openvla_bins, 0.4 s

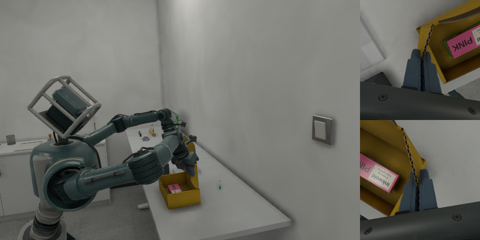R 50 230 1206, 36 75 56, 82 4 -57, 2. L -16 170 1459, 32 94 8, -43 22 -88, 2. Base. Camera 615, -5 -98 -18

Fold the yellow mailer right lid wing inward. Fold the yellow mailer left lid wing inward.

117 129 135 137 183 128 1 121 132 118 124 77 108 1 128 128 128
